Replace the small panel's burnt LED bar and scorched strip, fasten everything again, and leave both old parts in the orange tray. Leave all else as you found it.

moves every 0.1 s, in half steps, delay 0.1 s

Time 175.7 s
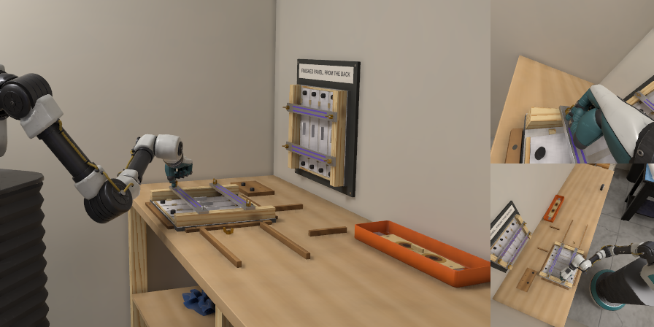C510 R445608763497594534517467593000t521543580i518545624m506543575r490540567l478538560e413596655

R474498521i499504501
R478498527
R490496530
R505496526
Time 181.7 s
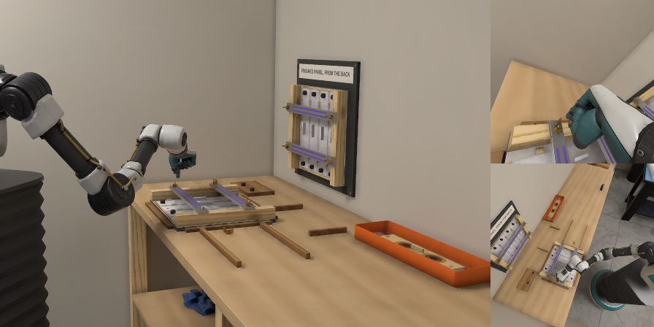C510 R447602771497594534517467593000t521544580i517548625m506543575r490540567l478538560e413594665

hold
R501494504496496500500
R506490511487492499500
R515488522475486497500
R520486531464480494500
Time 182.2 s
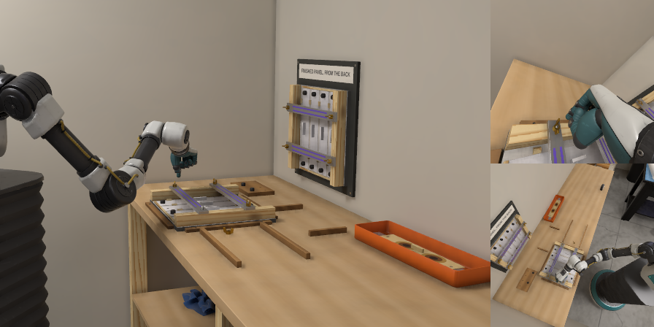C510 R449601772496596529513472595000t521544580i518546624m506543575r490540567l478538560e414593668

R521486533461478493500
R517486528467482491500
R509490518478488493500
R504490509485492495500
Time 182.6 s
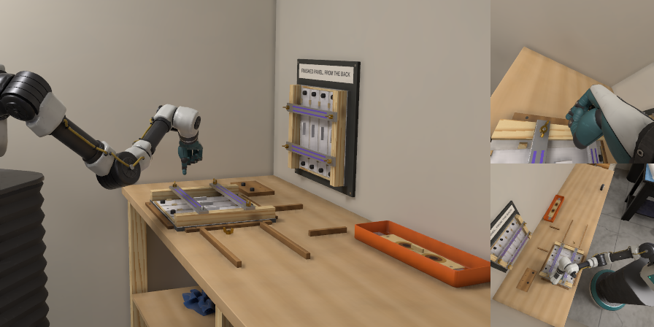C510 R453600777498600505499495600000t521544580i518546624m506543575r490540567l478538560e413583689

R501494502
hold
hold
hold
Rt500501502i499504501
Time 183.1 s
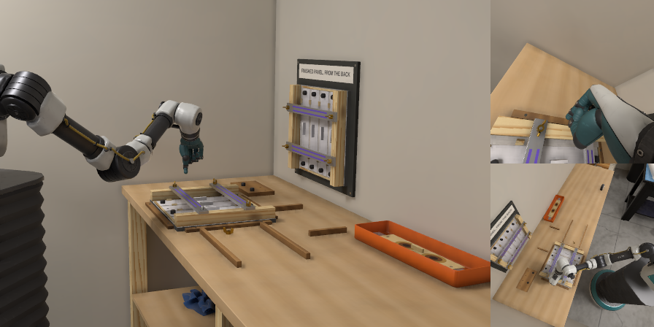C510 R454600778500600500497500600000t521544580i518546624m506543575r490540567l478538560e412579694

Rt500499515i498519504
Rt497483537i497539504
Rt495455541i497547501l501501500
Rt495449526i499544496
hold
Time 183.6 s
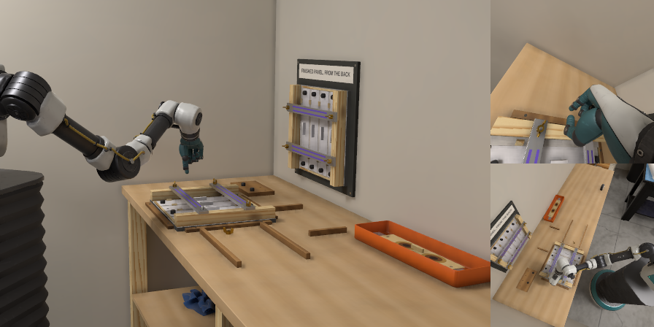C510 R454600778500600500497500600018t518528617i515579629m506543575r490540567l478539560e412579694

Rt499482498
hold
Rt500496499
B502500499
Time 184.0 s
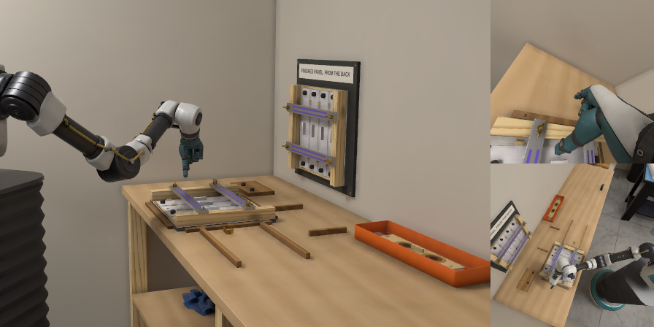C510 R454600778500600500497500600070t515489623i515605624m506543575r490540566l479539560e412579694

B507498497
B515496493
B523493489
B530492486
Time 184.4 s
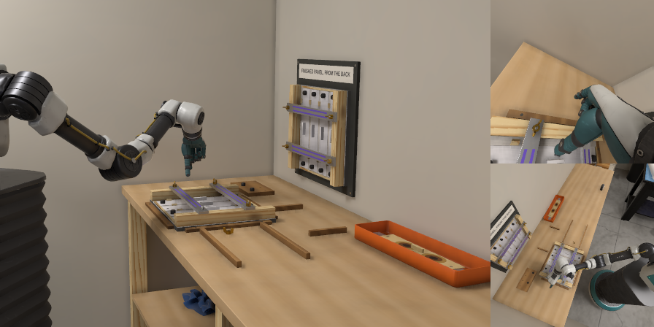C510 R457599779500600500498500600071t515488623i515605624m506543575r490540566l479539560e414579696

B536490483
B541488481
B544487479
B547487478
